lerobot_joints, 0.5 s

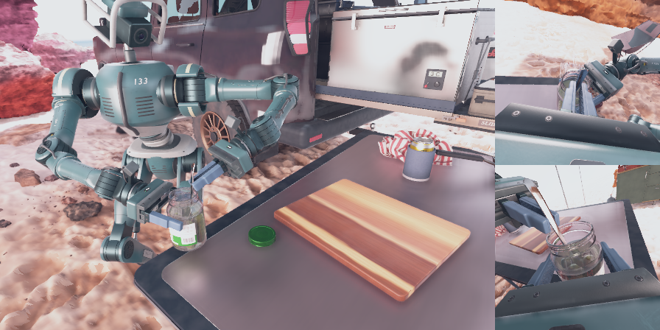R joints 63 -11 -73 52 -75 20 -50, 543 297 97, 26 94 -21, 96 -27 -1, 80. L joints 103 82 -111 99 154 -37 106, 519 319 161, 57 -73 -38, -79 -61 0, 8. Torso joints 237. Camera 1089 481 464, -91 -8 -41, -7 100 -4
{"right_j1.pos": 63.3, "right_j2.pos": -11.3, "right_j3.pos": -72.5, "right_j4.pos": 52.4, "right_j5.pos": -75.2, "right_j6.pos": 19.6, "right_j7.pos": -49.9, "right_grip.pos": 73, "left_j1.pos": 102.8, "left_j2.pos": 82.4, "left_j3.pos": -111.0, "left_j4.pos": 98.9, "left_j5.pos": 153.9, "left_j6.pos": -37.2, "left_j7.pos": 106.3, "left_grip.pos": 8, "t1.pos": 236.6}

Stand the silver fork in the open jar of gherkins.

{"right_j1.pos": 63.3, "right_j2.pos": -11.1, "right_j3.pos": -72.6, "right_j4.pos": 52.8, "right_j5.pos": -75.2, "right_j6.pos": 19.4, "right_j7.pos": -49.7, "right_grip.pos": 64, "left_j1.pos": 102.5, "left_j2.pos": 82.5, "left_j3.pos": -110.9, "left_j4.pos": 99.0, "left_j5.pos": 154.4, "left_j6.pos": -37.1, "left_j7.pos": 105.7, "left_grip.pos": 44, "t1.pos": 236.9}
